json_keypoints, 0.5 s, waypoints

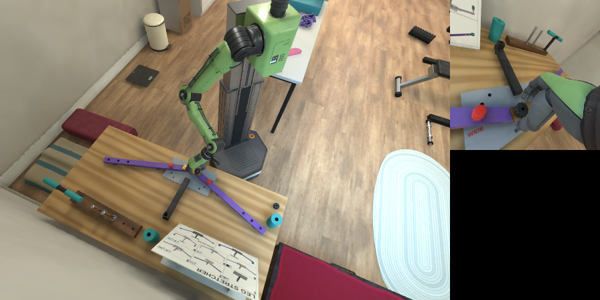R 281 -468 70, 0 0 -100, -14 -99 0, 44, tips 14 17 124, 24 76 125, 6 76 125, -10 40 66. Base. Camera 731 -581 1139, -41 25 -88, 43 90 5
{"arm": {"points": [280.8, -467.7, 190.4, 285.5, -436.3, 70.3, 276.2, -500.1, 70.6], "thumb": [14.2, 16.7, 123.8], "index": [23.5, 76.3, 125.3], "middle": [6.0, 76.0, 125.2], "ring": [-9.8, 40.3, 66.1]}, "base": [0.0, 0.0, 0.000]}

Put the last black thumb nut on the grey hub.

{"arm": {"points": [280.1, -467.3, 213.1, 284.7, -435.6, 93.0, 275.4, -499.6, 93.2], "thumb": [13.6, 16.7, 123.9], "index": [23.6, 76.9, 125.2], "middle": [5.9, 75.8, 125.2], "ring": [-9.8, 40.4, 65.5]}}
